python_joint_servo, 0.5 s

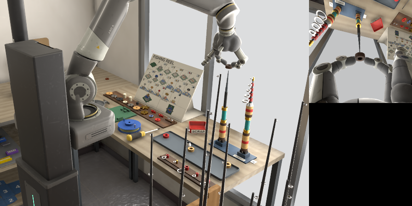R joints 30 22 4 88 -142 -60 61, 683 -214 400, 43 14 -89, -17 98 7, 21, tips 0 -24 158, 30 106 172, 0 20 161, -30 95 176. Torso joints 795. Base. Camera -603 -1043 856, 65 65 -39, 71 -70 1
arm.servo_j([0.519, 0.381, 0.071, 1.544, -2.481, -1.054, 1.056])
arm.gripper.move(0.021)
arm.move_thumb(0.000, -0.024, 0.158)
arm.move_index(0.030, 0.106, 0.172)
arm.move_middle(0.000, 0.020, 0.161)
arm.move_ring(-0.030, 0.095, 0.176)
torso.move(0.795)
base.move(0.000, 0.000, 0.000)

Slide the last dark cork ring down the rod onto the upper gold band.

arm.servo_j([0.516, 0.416, 0.064, 1.625, -2.475, -0.925, 0.951])
arm.gripper.move(0.006)
arm.move_thumb(0.000, -0.019, 0.156)
arm.move_index(0.030, 0.108, 0.171)
arm.move_middle(0.000, 0.011, 0.157)
